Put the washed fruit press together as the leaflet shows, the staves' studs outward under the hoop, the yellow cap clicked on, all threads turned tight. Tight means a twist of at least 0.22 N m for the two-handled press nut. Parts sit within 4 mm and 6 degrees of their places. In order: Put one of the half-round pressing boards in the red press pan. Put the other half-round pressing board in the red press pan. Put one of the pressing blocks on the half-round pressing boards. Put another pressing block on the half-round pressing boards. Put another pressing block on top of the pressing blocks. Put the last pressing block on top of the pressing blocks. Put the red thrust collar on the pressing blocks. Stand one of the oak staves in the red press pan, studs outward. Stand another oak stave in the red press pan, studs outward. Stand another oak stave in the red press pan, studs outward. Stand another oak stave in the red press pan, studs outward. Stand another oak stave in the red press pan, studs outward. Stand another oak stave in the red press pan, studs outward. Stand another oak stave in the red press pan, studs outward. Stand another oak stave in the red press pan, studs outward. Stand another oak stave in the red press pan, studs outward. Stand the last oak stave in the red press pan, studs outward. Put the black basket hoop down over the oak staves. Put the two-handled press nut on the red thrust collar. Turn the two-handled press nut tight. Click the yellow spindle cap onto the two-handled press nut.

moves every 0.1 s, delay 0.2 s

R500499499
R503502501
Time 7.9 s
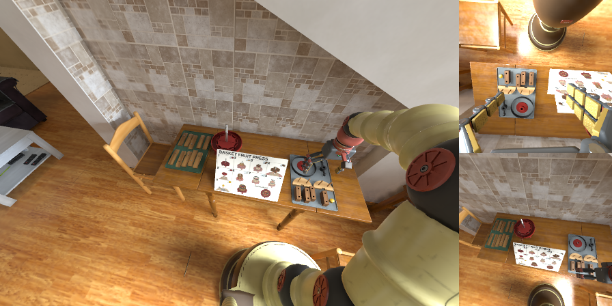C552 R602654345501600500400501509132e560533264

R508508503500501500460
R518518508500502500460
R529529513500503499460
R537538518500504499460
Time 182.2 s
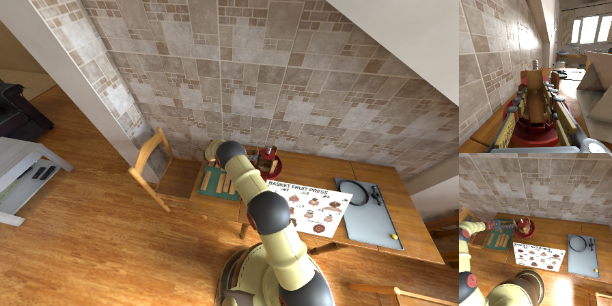C552 R538702404598514512512500401035e501613333

hold
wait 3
R502498499
hold
hold
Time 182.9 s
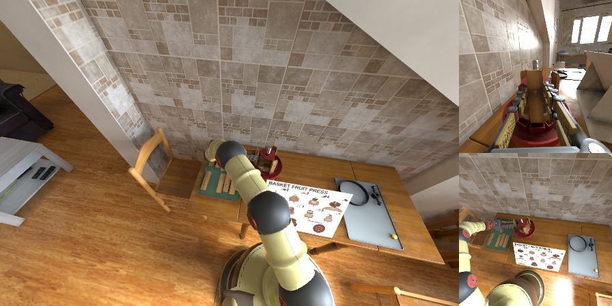C552 R538702404598514512512500401035e501613333

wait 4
R501499499
R500501499
R500502499
R500502499
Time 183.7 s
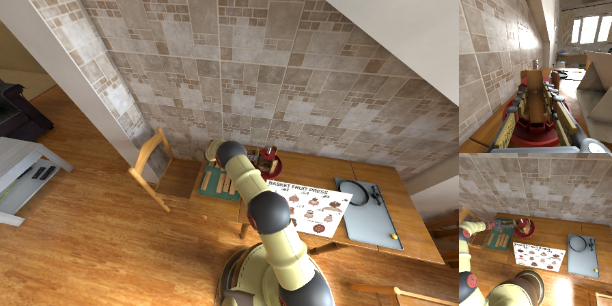C552 R538702404598514512512500401035e501613334

R501502498
R501502498
R501503499
R501504499
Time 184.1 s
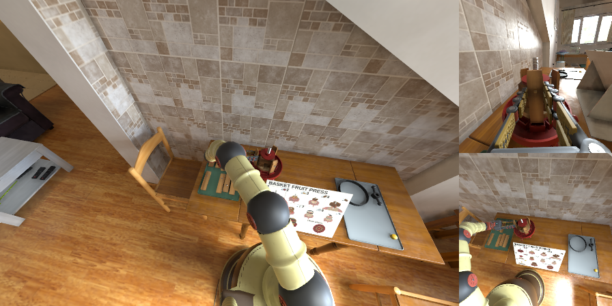C552 R538704404598514512512500401035e501614334

R501503499
R501501499
R501500499
hold
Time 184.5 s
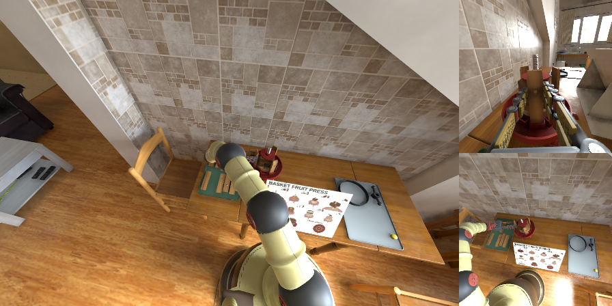C552 R538706404598514512512500401035e501616334

hold
hold
R501502498
R501506498
R501508499
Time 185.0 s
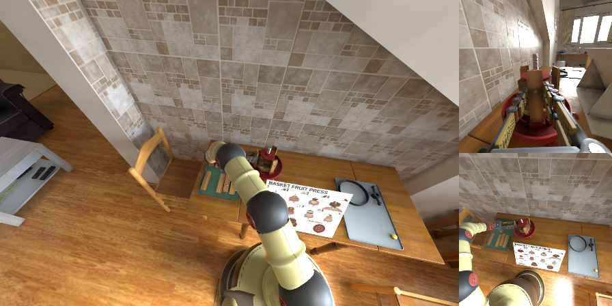C552 R538707404598514512512500401035e501617334

R501507499500500500510
R501504499
hold
hold
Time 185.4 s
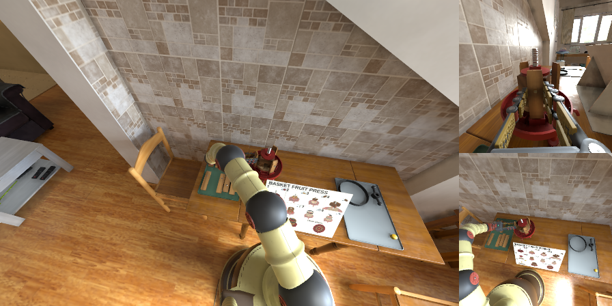C552 R538711404598514512512500401035e501620335

hold
hold
hold
hold
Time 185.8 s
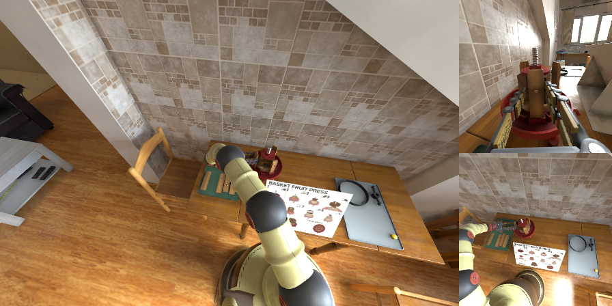C552 R538711404598514512512500401045e501621335

hold
R501496498500500505500
R500493498500500512500
R500487498499501521500
R500484498497501529500
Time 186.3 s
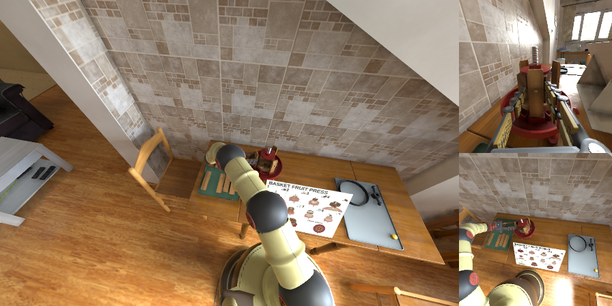C552 R538711404598519512512500401045e501619334

R501482498496500535500
R501483498496500539500
R503485499496501540500
R504487500495501539500
